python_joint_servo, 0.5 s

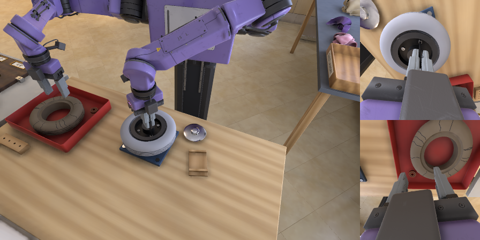R joints 126 86 58 112 -49 -114 62, 430 -420 171, 0 0 -100, 0 -100 0, 56. L joints 120 -3 56 82 -29 -77 134, 473 -67 146, 0 0 -100, 72 -69 0, 8. Torso joints 712. Base. Camera 888 120 637, -67 -13 -73, -21 98 2
right.servo_j([2.194, 1.509, 1.020, 1.953, -0.860, -1.982, 1.086])
right.gripper.move(0.056)
left.servo_j([2.099, -0.044, 0.983, 1.431, -0.514, -1.337, 2.338])
left.gripper.move(0.008)
torso.move(0.712)
base.move(0.000, 0.000, 0.000)

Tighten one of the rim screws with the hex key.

left.servo_j([2.098, -0.046, 0.977, 1.435, -0.518, -1.327, 2.344])
left.gripper.move(0.000)
